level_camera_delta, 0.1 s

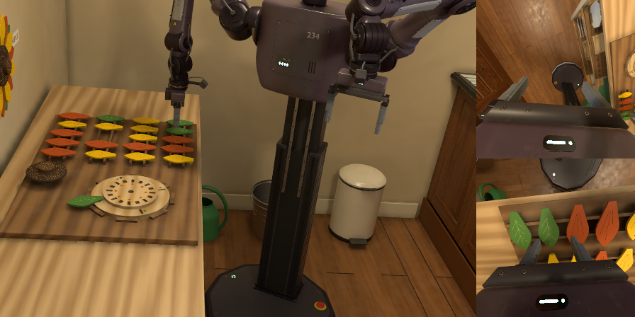R -132 887 1950, 0 100 0, 6 0 -100, 60. L 333 559 1304, 0 100 0, -93 0 37, 110. Base. Camera 980, 5 46 88, 99 -10 0

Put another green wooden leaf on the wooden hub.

R505509514500500500500 L500500500500500500500 B500500500
